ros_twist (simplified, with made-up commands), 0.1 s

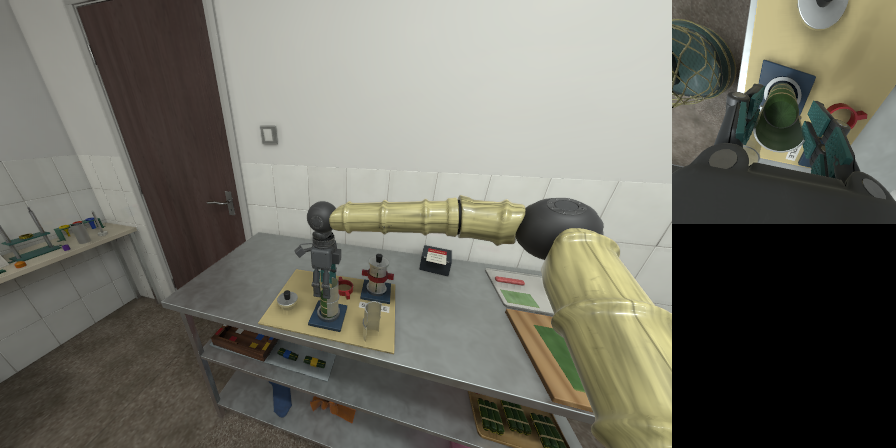R 705 87 135, 0 -1 -100, 99 -17 0, 59. Base. Camera 143 7 593, 91 8 -40, 8 -100 0

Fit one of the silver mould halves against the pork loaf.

twist: {linear: {x: -0.002, y: 0.000, z: -0.027}, angular: {x: 0.00, y: 0.00, z: 0.00}}
gripper: {position: 0.053}
cmd_vel: {linear: {x: 0.000, y: 0.000}, angular: {z: 0.00}}
